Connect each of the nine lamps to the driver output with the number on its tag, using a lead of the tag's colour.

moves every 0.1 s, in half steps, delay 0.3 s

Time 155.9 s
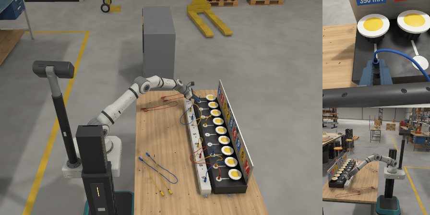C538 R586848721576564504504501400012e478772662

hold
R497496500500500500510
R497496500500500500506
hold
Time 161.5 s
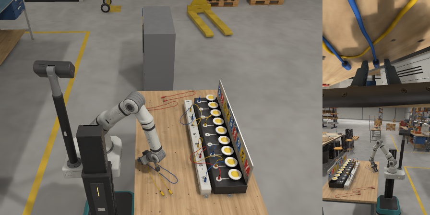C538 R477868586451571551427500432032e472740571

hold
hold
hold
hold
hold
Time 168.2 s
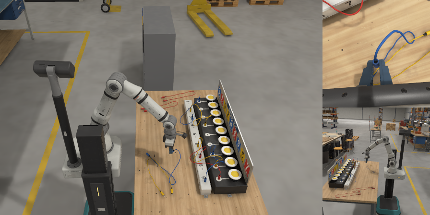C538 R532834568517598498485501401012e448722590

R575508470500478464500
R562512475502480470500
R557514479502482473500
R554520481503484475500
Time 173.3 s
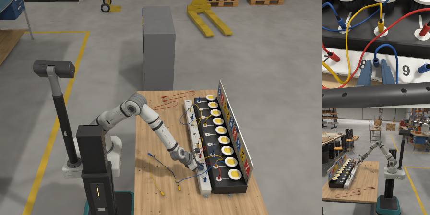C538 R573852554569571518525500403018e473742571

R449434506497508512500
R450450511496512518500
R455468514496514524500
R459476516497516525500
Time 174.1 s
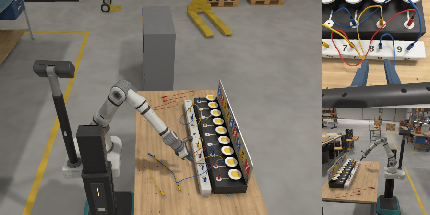C538 R554831555556582507513500401032e453725582

R439496529501524537500
R427498536501530544500
R419504542505534552500
R417510546509536554500
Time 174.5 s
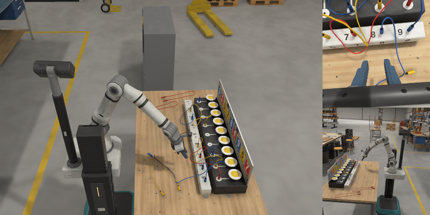C538 R545829560539592500500500400032e448722587

R417520549513538556500
R415526550517538555500
R418534554522536554500
R420540554526536553500
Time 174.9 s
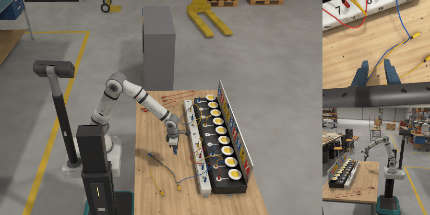C538 R528831569504600499476500403032e450722590

R423550554528536552500
R426556552531538550500
R435564547531534544500
R445566540530530535500
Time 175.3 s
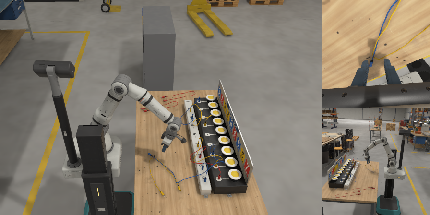C538 R512838579469594517452500412032e459727588

R460564531522522526500
R474556522515514516500
R487540513508506507500
hold
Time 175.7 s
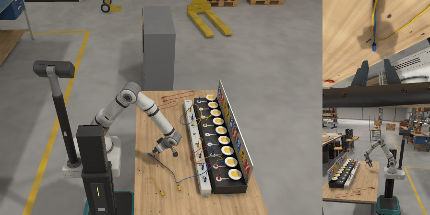C538 R500849587452578541435500424032e468734582

R498504501
hold
hold
R496510505500502500500
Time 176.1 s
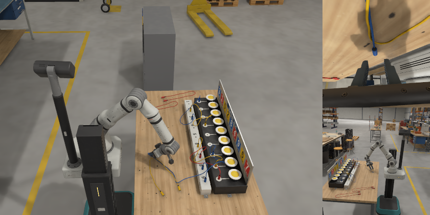C538 R496858590449571550430500428032e474739579

R488528514
R483538521
R486538521
R488532517
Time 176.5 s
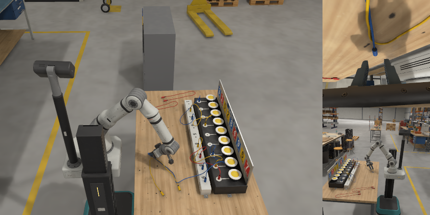C538 R496859591450571550429500429032e475740579

R489524511
R493514508
R497506502
hold
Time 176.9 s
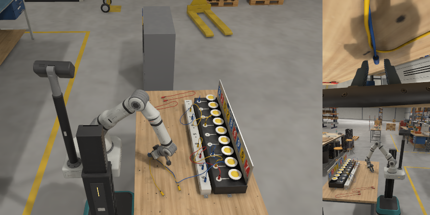C538 R493867595450571550430500429032e478743579

R500502500500500500468
hold
hold
hold
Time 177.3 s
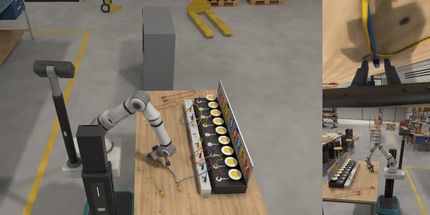C538 R492868596450571550429500429032e479744579

hold
hold
hold
hold
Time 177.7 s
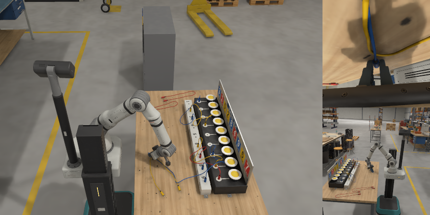C538 R492868596450571550429500429012e479744579

R504472502499500498500
R514442505495500496500
R533420513487496487500
R552418521478492479500
R572422528472488471500
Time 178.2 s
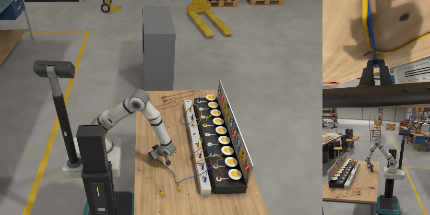C538 R493862596451572549429500429012e475740581

R586426532469488466500
R598434535468488462500
R607442536468486459500
R612450537469486456500
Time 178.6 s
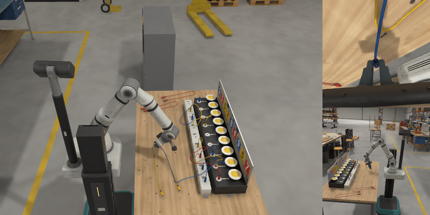C538 R507846601463588531435500424012e463728593

R616456539469486456500
R619462539469486453500
R622470540469486453500
R626478539469486450500
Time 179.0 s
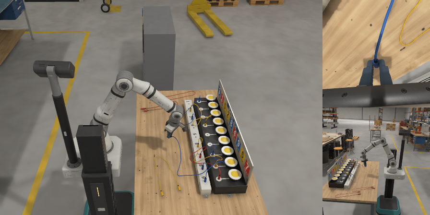C538 R530835609490599507443500418012e457725602

R629484539471484449500
R631494538472484448500
R628502535474484447500
R617516531478486452500
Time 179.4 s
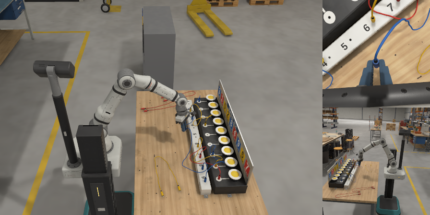C538 R552830617519597488450500413012e459726608

R602526527480486457500
R582534518486490465500
R564540511490492475500
R545546503493496485500
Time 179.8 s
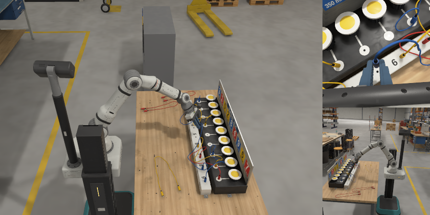C538 R577831624553582477459500409012e467733616

R530548497
R518532497
hold
hold
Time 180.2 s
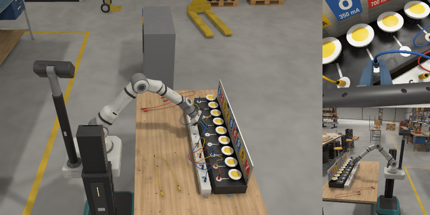C538 R589839627566571474463500407012e477741620

hold
hold
R499508498501500502500
R498516501502500503500
R498518501
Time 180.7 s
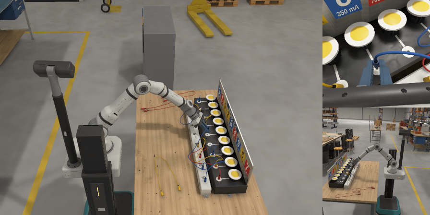C538 R590842626566571474463500407012e480744620

R500514500
R500512500
R500514500
R500520500
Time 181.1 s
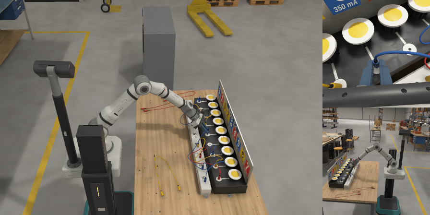C538 R590845626565572475463500407012e481745620

R498526501
R498532501
R500538500
R500532500
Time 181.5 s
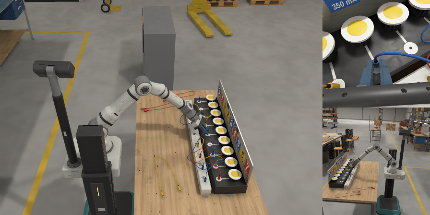C538 R590847626566571475463501407012e481746621

R500530500
R500520500
R500508500
R500502500
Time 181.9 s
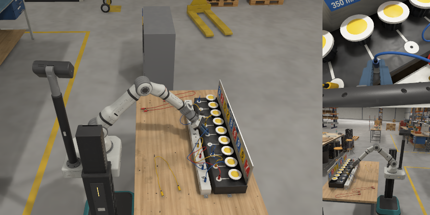C538 R590848626567570474463501407012e482747621

R500496500
hold
hold
R498496501500500500510
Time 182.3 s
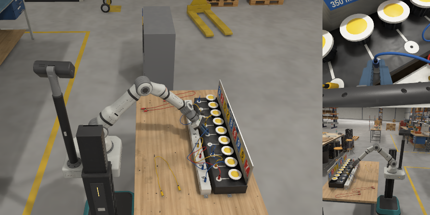C538 R590848626565572475463500407012e482747621

R498496501500500500506
hold
hold
R497500500500500500514
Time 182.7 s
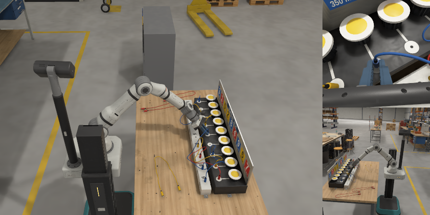C538 R590848626565572475463500407012e482747621

R493494501
R484484505
R475468510
R469454512
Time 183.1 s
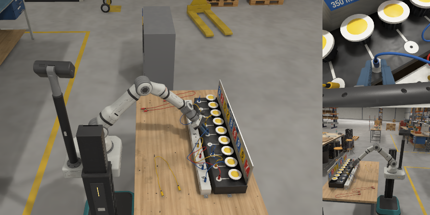C538 R590847627565572475463500407021e482746621

R463440501501498504500
R460434491503498510500
R463446478506496518500
R469464473508494524500
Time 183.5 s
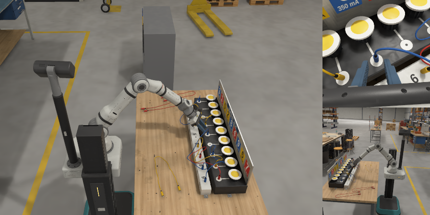C538 R583838628564572475464500407032e474739620

R473476468509490528500
R469480463510488533500
R465482454509484538500
R459486443511480544500
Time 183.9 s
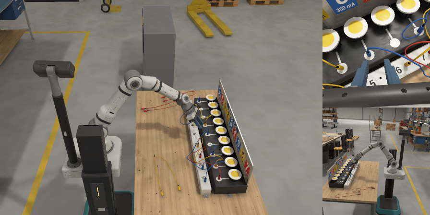C538 R577830624555581481467500406032e468733616

R453490430512472551500
R449494418510466555500
R447500409505458559500
R447506405500454558500
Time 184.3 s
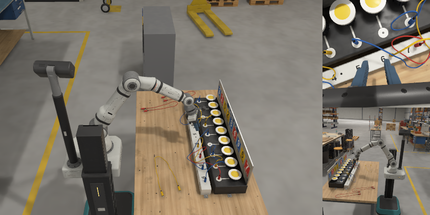C538 R570826613532594493479500402032e466731608

R447512399494448555500
R448516396490444553500
R449522395485440547500
R452526395482436542500
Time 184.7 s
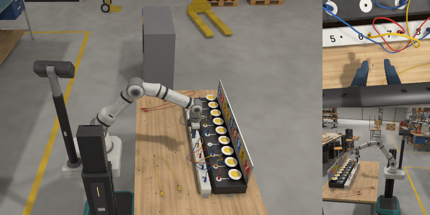C538 R559826595494600499510500400032e473735599

R455528399478432537500
R457532402476430531500
R462536405476428524500
R465536409475426517500
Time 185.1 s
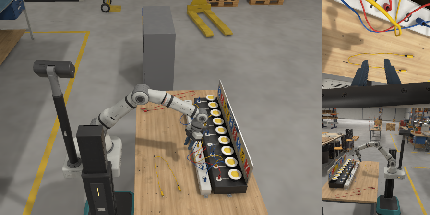C538 R548831571466591478556501417032e481743593

R468540413475424514500
R470544419477424510500
R475548426479424506500
R479550433481424502500
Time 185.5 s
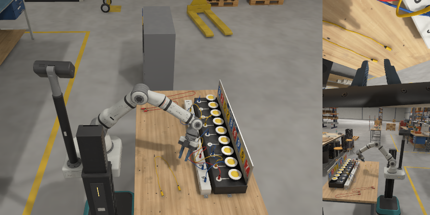C538 R540839552474581447589500455032e478740592

R487552447487430500500
R492552461492440499500
R495550474494460499500
R497546482497476500500
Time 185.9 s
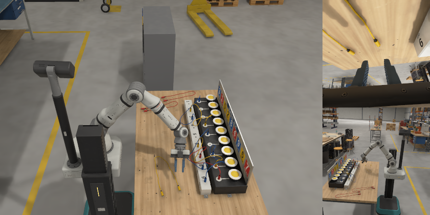C538 R536849537503573431600500505032e473736589

R499528493
R500510497
hold
hold
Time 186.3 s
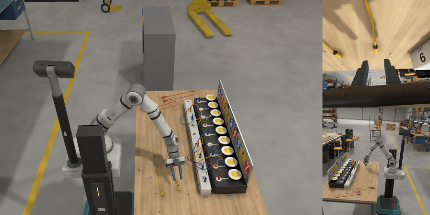C538 R535857533517571432597500525032e473737586

R504518489
R506536478500502500500
R509544473
R507538477500502500500
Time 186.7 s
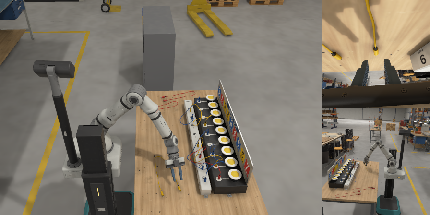C538 R535859532518571432597500525032e475739584

R505528484
R503520488
R502512493
hold
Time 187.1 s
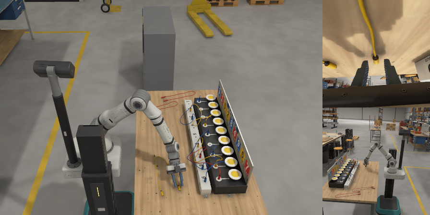C538 R537867527516571431597500523032e480745581

hold
R500502500500500500468
hold
hold
hold
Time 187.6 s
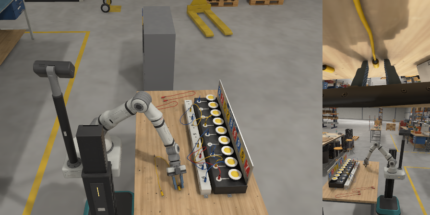C538 R537868527516571431597500523032e481746580

hold
hold
hold
hold
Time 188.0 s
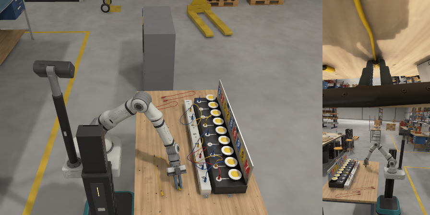C538 R537868527516571431597500523012e481746580

R502472506502502499500
R505444514504504499500
R507428525511510501500
R508434537521516504500
R515440552529522505500
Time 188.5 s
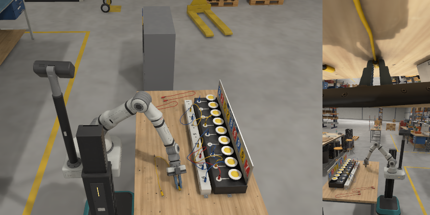C538 R537867527516571431597500523011e480745580

R519442564536526505500
R522444581542530503500
R527444598550534499500
R531450612556538497500
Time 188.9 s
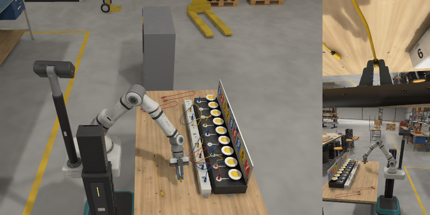C538 R539851536506581442599499510011e471736586

R535456620558540493500
R537464623557540489500
R538470625555540486500
R538478625554540481500
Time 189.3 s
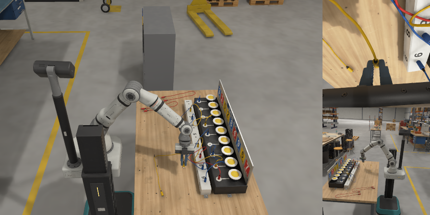C538 R545840557497597474599499485011e469733588

R539486626554540478500
R539494626553540474500
R541500625551540471500
R541510618546538467500
